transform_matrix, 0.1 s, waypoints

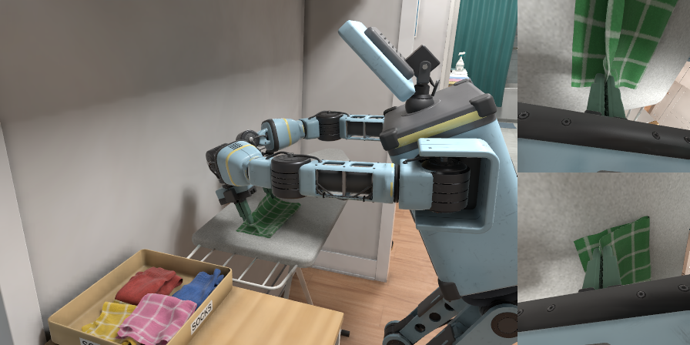R 549 -156 913, -43 6 -90, -89 9 44, 2. L 561 58 913, -41 4 -91, -90 11 41, 2. Base. Camera 179 1155 1466, 29 -90 -33, -95 -30 -1
right matrix: -0.110 -0.894 -0.434 0.549 -0.994 0.095 0.058 -0.156 -0.011 0.438 -0.899 0.913; gripper: 0.002
left matrix: -0.113 -0.904 -0.413 0.561 -0.994 0.105 0.041 0.058 0.006 0.415 -0.910 0.913; gripper: 0.002
base: 0.000 0.000 0.000

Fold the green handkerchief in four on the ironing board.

right matrix: -0.110 -0.879 -0.464 0.556 -0.994 0.094 0.058 -0.158 -0.007 0.468 -0.884 0.903; gripper: 0.000
left matrix: -0.113 -0.892 -0.438 0.569 -0.994 0.102 0.049 0.057 0.001 0.440 -0.898 0.904; gripper: 0.001
base: 0.000 0.001 0.000
